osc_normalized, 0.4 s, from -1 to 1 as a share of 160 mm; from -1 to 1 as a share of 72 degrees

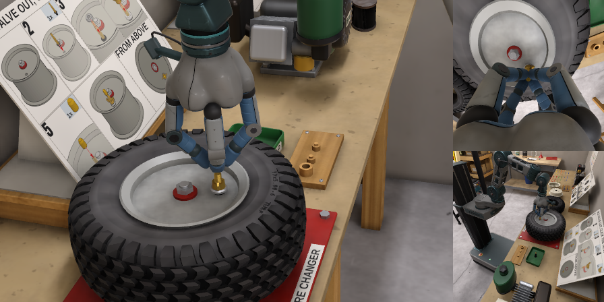R 608 40 185, 1 0 -100, -87 -49 0, 6, tips 0 -13 155, 12 0 155, 0 12 155, -12 0 155. Camera 201 777 734, 39 -74 -54, -90 -43 -7

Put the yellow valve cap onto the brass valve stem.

[0.000, 0.000, 0.000, 0.000, 0.000, 0.000, 0.75, 0.000, -0.121, 0.043, 0.177, 0.000, 0.087, 0.000, 0.174, 0.084, -0.181, 0.000, 0.090]
